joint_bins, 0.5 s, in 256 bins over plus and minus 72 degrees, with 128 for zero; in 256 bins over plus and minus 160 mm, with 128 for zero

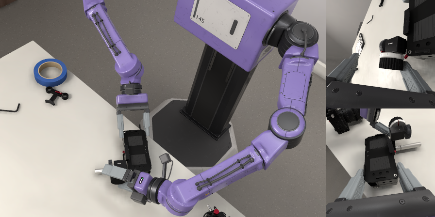R joints 77 41 75 113 12 31 54, 514 24 814, 53 66 -53, 78 -62 0, 70. L joints 77 33 81 55 0 -58 25, 670 98 837, 22 -89 -40, -34 32 -88, 94. Torso joints 677. Camera 1055 417 1840, -53 -30 -79, -65 75 14

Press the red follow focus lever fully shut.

128 128 128 128 128 128 128 161 126 121 129 120 130 126 127 255 128
